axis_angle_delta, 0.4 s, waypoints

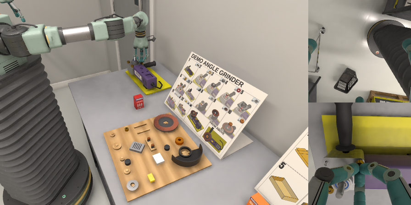R 552 -517 112, 0 0 -100, -95 -32 0, 1, tips 0 -9 145, 7 4 145, -7 4 145. L 392 226 338, 0 0 -100, 0 -100 0, 142, tips 0 82 147, 71 -41 147, -71 -41 147. Base. Camera -517 -955 663, 75 25 -61, 32 -95 0

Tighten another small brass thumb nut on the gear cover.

right position: 0.0 0.0 -1.2; rotation: 0.02 0.03 -1.00 1.5; gripper: 0.0; thumb: 0.0 0.5 -0.1; index: -0.6 -0.4 -0.3; middle: 0.7 -0.4 -0.3
left position: 0.0 0.0 0.0; rotation: 0.80 -0.60 -0.07 0.1
base: 0.0 0.0 0.0
